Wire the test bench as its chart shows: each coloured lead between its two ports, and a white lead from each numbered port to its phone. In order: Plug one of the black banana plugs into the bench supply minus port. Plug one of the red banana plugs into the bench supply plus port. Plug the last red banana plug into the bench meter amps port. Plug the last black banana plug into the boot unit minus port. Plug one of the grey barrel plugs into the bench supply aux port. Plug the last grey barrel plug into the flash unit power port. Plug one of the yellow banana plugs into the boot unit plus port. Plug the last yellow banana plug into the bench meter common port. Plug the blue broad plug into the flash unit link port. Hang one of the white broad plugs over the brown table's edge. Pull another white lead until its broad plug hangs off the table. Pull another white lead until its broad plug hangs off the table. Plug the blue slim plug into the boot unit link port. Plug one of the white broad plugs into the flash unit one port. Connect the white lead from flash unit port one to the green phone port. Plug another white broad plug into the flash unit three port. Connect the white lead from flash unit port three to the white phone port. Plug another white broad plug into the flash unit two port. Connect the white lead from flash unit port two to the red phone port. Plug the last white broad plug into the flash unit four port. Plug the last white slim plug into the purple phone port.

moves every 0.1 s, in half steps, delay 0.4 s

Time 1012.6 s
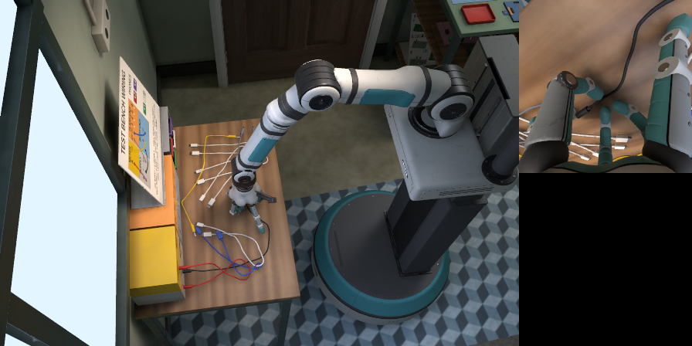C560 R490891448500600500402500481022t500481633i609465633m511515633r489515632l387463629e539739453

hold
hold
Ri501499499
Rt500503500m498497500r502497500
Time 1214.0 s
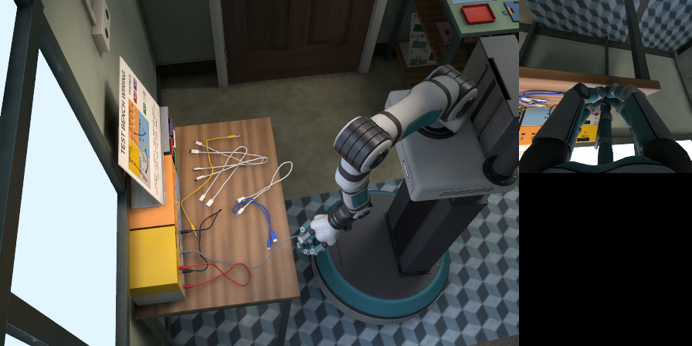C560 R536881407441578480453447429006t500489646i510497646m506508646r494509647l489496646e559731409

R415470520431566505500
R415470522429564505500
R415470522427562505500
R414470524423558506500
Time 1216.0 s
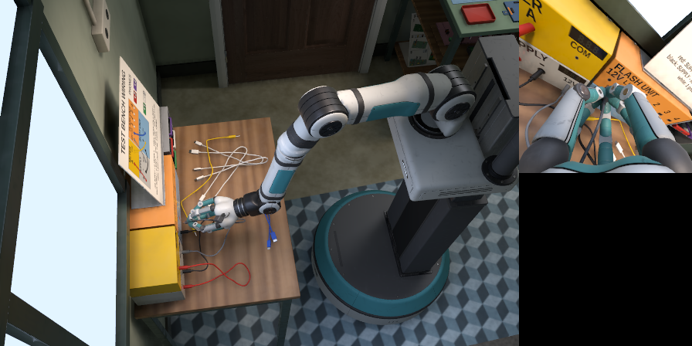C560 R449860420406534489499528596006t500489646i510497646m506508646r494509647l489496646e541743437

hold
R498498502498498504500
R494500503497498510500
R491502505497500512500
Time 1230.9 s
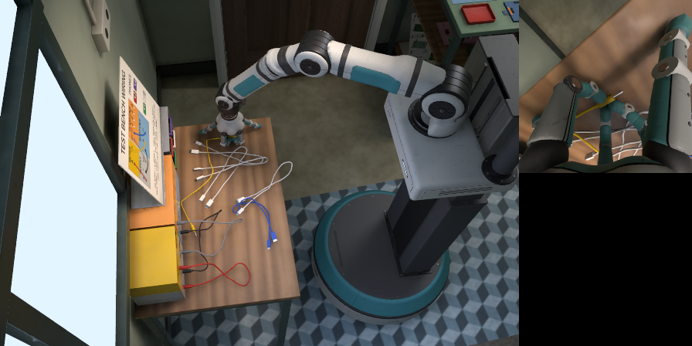C560 R477892519500600500512500401009t500488632i608465633m507510632r493510632l391464632e542754494

Ri495502503l506502505
R502500498
R502488498
R504470499i494502504
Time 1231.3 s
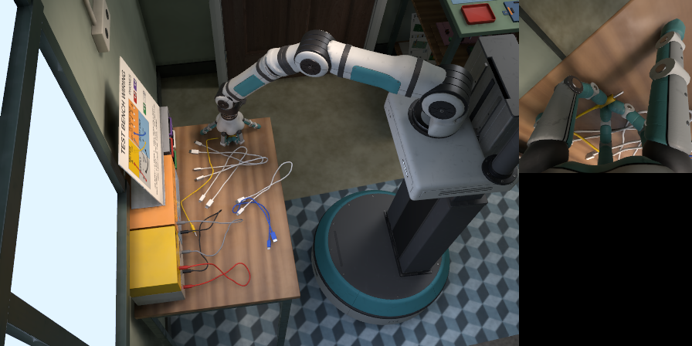C560 R477892519500600500512500401008t500490631i605466636m507510632r493510632l394466636e542754494

R502440498i493502504
R501412492i493502504
R499392480i493502504
R498382468498500498500i494502503
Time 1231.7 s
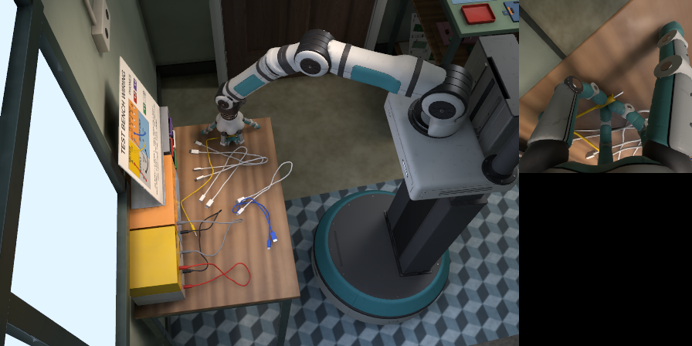C560 R477891519500600500512500401008t500490631i602467638m507510632r493510632l398467639e542753494

R497378461
R497380459
R498382453500500500500
R501384446500500502500
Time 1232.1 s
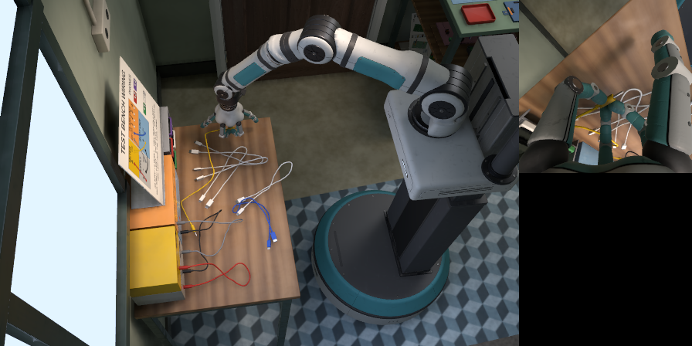C560 R477871516500600500512500401008t500490631i593470643m507510632r493510632l402468641e545732491

R501388440501500504500
R504392434501500506500
R505398426501500508500
R506402422501500508500t500510492i499500501m493490491
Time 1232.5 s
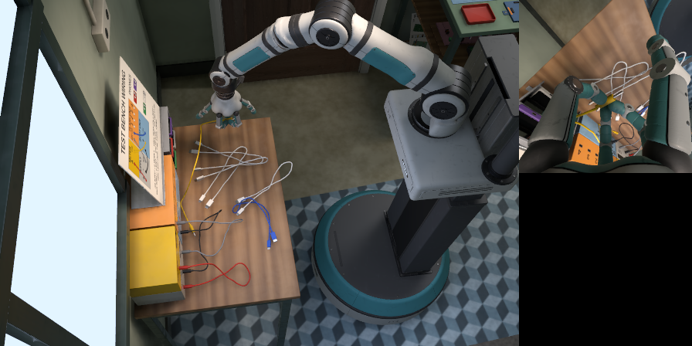C560 R476845506499600500512500401008t500490631i590471645m507510632r493510632l402468641e552713484

R508406418499500510500
R511410415499500510500
R518424405499500510500
R525442394497500508500
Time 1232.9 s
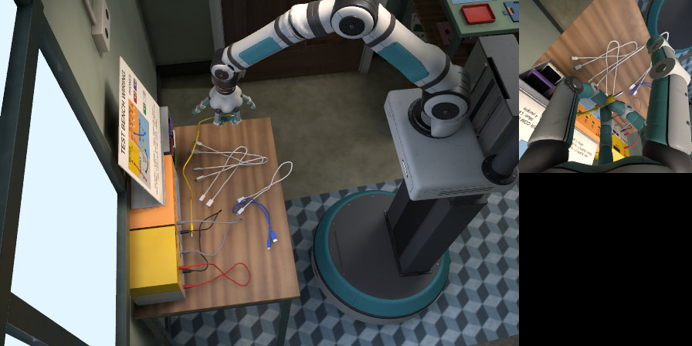C560 R477825493494600501511502401008t500490631i590471645m507510632r493510632l402468641e560700476

R532464387496500503500
R538486386496500501500
R548512393496500500500
R556536404497500496500
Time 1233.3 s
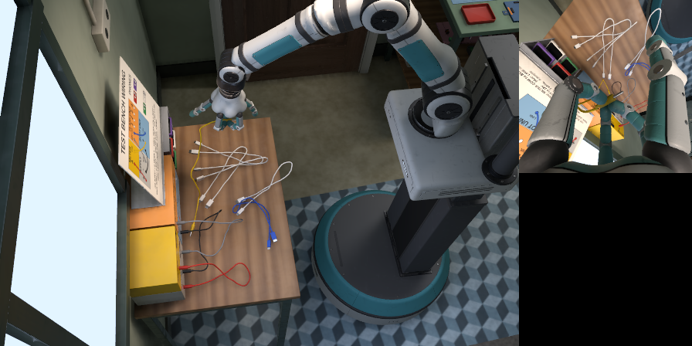C560 R480805471486599501511503401007t500490631i589471645m507510632r493510632l402468641e575685464

R563562427497498494500
R566584452497498492500
R568596472499500490500
R566602484499500490500
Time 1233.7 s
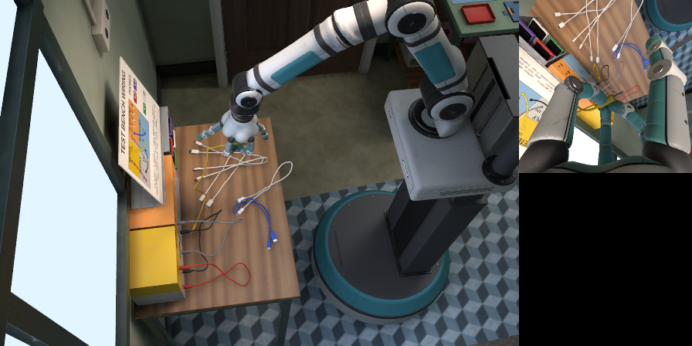C560 R489804447485599499511501401007t500490631i589471645m507510632r493510632l402468641e580682456

R566604490499500492500t500510493r506489491
R563606494501500492500
R561606497501500494500
R560608501500500496500
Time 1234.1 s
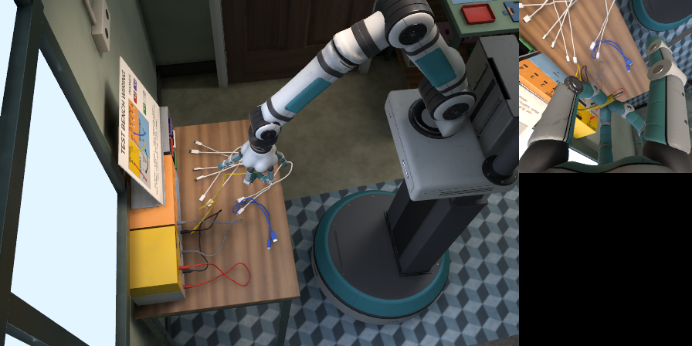C560 R503823437492600499511500401007t500490631i589471646m507510632r493510632l402468641e575686452

R564606506500500500500
R566602506497502506500
R567592508494504513500
R567582508494506519500
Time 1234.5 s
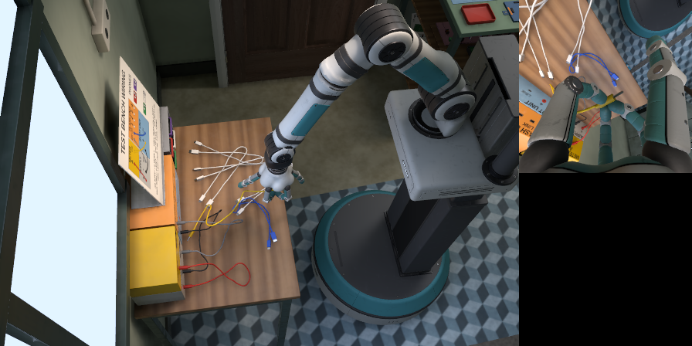C560 R517847435497600499511500401007t500489632i589471646m507510632r493510632l402468641e564696447

R572576507495504526500
R574574505498500532500
R564570508502498536500
R547568508501498540500
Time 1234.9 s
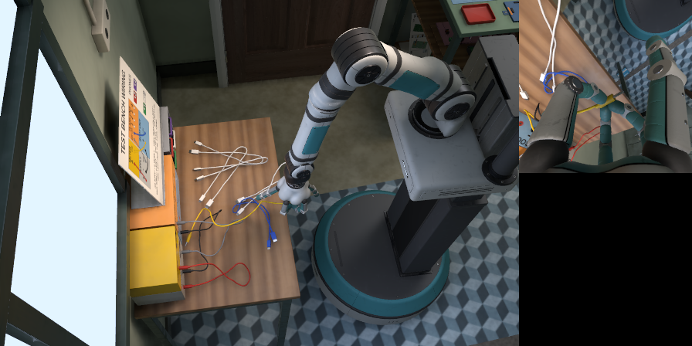C560 R531869437491600498509498400008t500489632i589471646m507510632r493510632l402468641e554708443

R532568506499498542500
R518566504499498544500
R508564503497500544500
R504566500495498544500
